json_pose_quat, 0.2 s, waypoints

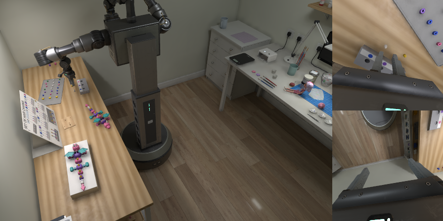R 455 34 417, 0 0 -100, 0 100 0, 110. L 306 501 78, 0 0 -100, 95 32 0, 25. Base. Camera -1542 542 1299, 65 -33 -68, -46 -89 0
{"right": {"position": [0.455, 0.034, 0.417], "rotation": [0.000, 0.000, 1.000, 0.000], "gripper": 0.110}, "left": {"position": [0.306, 0.501, 0.078], "rotation": [0.000, -0.584, -0.812, 0.001], "gripper": 0.025}, "base": [0.000, 0.000, 0.000]}

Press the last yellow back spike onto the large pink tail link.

{"right": {"position": [0.456, 0.034, 0.417]}, "left": {"position": [0.356, 0.506, 0.066], "rotation": [0.000, -0.604, -0.797, -0.002]}, "base": [0.001, 0.000, 0.000]}
